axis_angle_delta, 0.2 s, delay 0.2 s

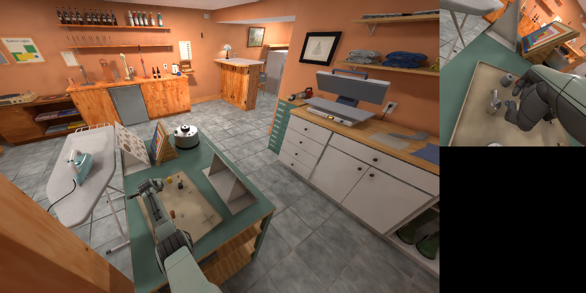R 65 783 28, 2 5 -100, 31 95 5, 5, tips 22 39 128, 24 74 130, 8 53 90, -13 49 80. Base. Head 57 36. Camera 78 74 830, 44 68 -59, 84 -54 0

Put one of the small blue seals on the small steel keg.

position: 0.0 0.2 -2.1; gripper: 0.5; thumb: 0.0 0.0 0.0; index: 0.0 0.0 0.0; middle: 0.0 0.0 0.0; ring: 0.0 0.0 0.0
base: 0.0 0.0 0.0
head: -0.1 0.0
